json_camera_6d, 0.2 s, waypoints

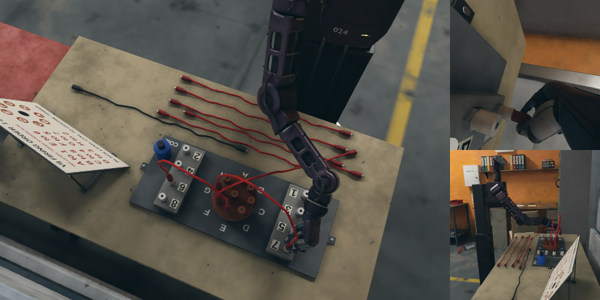R 179 259 1078, -73 52 43, 36 84 -41, 5, tips 8 29 103, 12 55 106, 6 38 53, -8 36 47, -18 35 42. Base. Camera 1178, -1 -41 -91
{"arm": {"position": [0.179, 0.259, 1.078], "rotation": [0.577, 0.149, 0.803, 0.357, 0.838, -0.412], "gripper": 0.005, "thumb": [0.008, 0.029, 0.103], "index": [0.012, 0.055, 0.106], "middle": [0.006, 0.038, 0.053], "ring": [-0.008, 0.036, 0.047], "little": [-0.018, 0.035, 0.042]}, "base": [0.000, 0.000, 0.000]}

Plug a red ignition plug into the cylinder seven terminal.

{"arm": {"position": [0.180, 0.258, 1.075], "rotation": [0.576, 0.148, 0.804, 0.357, 0.839, -0.410], "gripper": 0.010, "thumb": [0.008, 0.026, 0.103], "index": [0.012, 0.058, 0.106], "middle": [0.005, 0.038, 0.053], "ring": [-0.009, 0.036, 0.047], "little": [-0.018, 0.035, 0.042]}, "base": [0.000, 0.000, 0.001]}
